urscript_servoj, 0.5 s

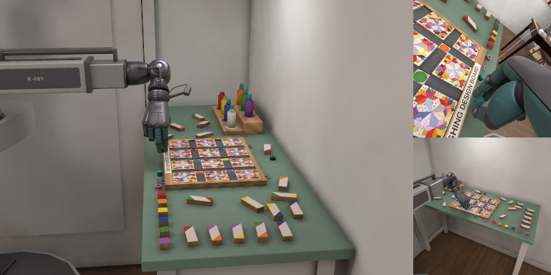R joints -15 90 81 -37 -93 94, 625 37 54, 0 0 -100, 17 -98 0, 9, tips 15 36 121, 24 58 122, 6 61 122, -8 30 71, -17 31 63. Torso joints 550. Base. Camera 988 -1243 557, -17 93 -34, 98 18 0
servoj([-0.2593, 1.5781, 0.081, -0.6456, -1.6293, 1.6320])
rq_move(232)
set_thumb([0.015, 0.036, 0.121])
set_index([0.024, 0.058, 0.122])
set_middle([0.006, 0.061, 0.122])
set_ring([-0.008, 0.030, 0.071])
set_little([-0.017, 0.031, 0.063])
set_torso([0.550])
set_base([0.000, 0.000, 0.0000])

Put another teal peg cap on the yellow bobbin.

servoj([-0.4252, 1.6221, 0.113, -0.6457, -1.5759, 1.4861])
rq_move(255)
set_thumb([0.015, 0.042, 0.119])
set_index([0.023, 0.056, 0.121])
set_middle([0.006, 0.058, 0.121])
set_ring([-0.008, 0.030, 0.066])
set_little([-0.016, 0.031, 0.061])
set_base([0.000, 0.000, -0.0001])
